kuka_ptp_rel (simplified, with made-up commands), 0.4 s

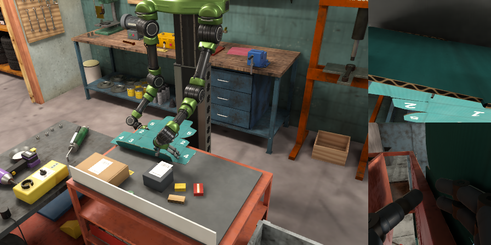R joints 28 -9 56 57 -83 -140, 290 -86 788, 11 97 21, -9 -20 98, 14, tips 0 -16 145, 12 15 147, -12 15 146. L joints -2 31 50 40 -100 104, 543 136 851, -43 2 -90, 4 -100 -4, 126, tips 0 74 145, 12 -73 147, -12 -72 147. Torso joints 706. Base. Camera 1819 942 1968, -76 -40 -52, -45 89 -4

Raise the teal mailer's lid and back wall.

R: PTP_REL {A1 -0.72, A2 0.36, A3 -0.51, A4 0.47, A5 0.54, A6 0.16}
R: GRIP(14.7)
L: GRIP(114.0)
L: SET_thumb({thumb_x 0.0, thumb_y -2.1, thumb_z 0.1})
L: SET_index({index_x 0.0, index_y 1.0, index_z -0.5})
